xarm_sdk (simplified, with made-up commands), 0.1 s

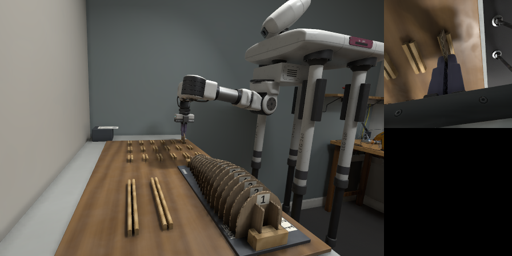R 532 -328 65, 0 0 -100, -100 -1 0, 3. Base. Camera 842 786 286, -31 -94 -16, -95 30 5
arm.set_servo_cartesian([532.4, -328.2, 65.3, -179.8, -0.2, -89.7])
arm.set_gripper_position(21)
base.move(0.0, 0.0, 0.0)

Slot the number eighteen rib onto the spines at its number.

arm.set_servo_cartesian([533.3, -323.1, 97.7, -179.8, -0.3, -89.2])
arm.set_gripper_position(0)
base.move(0.0, -0.1, 0.0)
